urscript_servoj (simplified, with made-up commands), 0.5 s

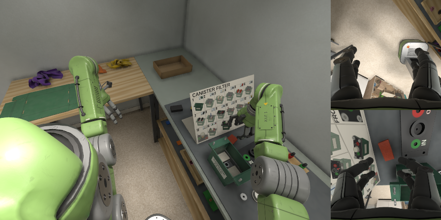R joints -8 32 50 21 140 126 -80, 646 -93 942, 1 8 -100, -70 -71 -7, 55, tips 19 -35 147, 18 36 147, -18 36 147, -18 -36 147. L joints 46 -9 97 30 106 164 150, 384 508 1019, 0 0 -100, 0 -100 0, 126, tips 18 74 147, 18 -74 147, -18 -74 147, -18 74 147. Torso joints 711. Base. Camera 106 38 1556, 60 31 -74, 46 -89 0
right: servoj([-0.1456, 0.5504, 0.8688, 0.3719, 2.4481, 2.2001, -1.4021])
right: rq_move(144)
right: set_thumb([0.019, -0.035, 0.147])
right: set_index([0.018, 0.036, 0.147])
right: set_middle([-0.018, 0.036, 0.147])
right: set_ring([-0.018, -0.036, 0.147])
left: servoj([0.7996, -0.1486, 1.6873, 0.5225, 1.8501, 2.8574, 2.6208])
left: rq_move(0)
left: set_thumb([0.018, 0.074, 0.147])
left: set_index([0.018, -0.074, 0.147])
left: set_middle([-0.018, -0.074, 0.147])
left: set_ring([-0.018, 0.074, 0.147])
set_torso([0.711])
set_base([0.000, 0.000, 0.0000])

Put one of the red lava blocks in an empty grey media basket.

right: servoj([-0.2089, 0.5773, 0.7875, 0.3326, 2.4239, 2.1015, -1.5231])
left: servoj([0.7992, -0.1480, 1.6881, 0.5200, 1.8496, 2.8584, 2.6206])
set_base([0.000, 0.000, -0.0002])
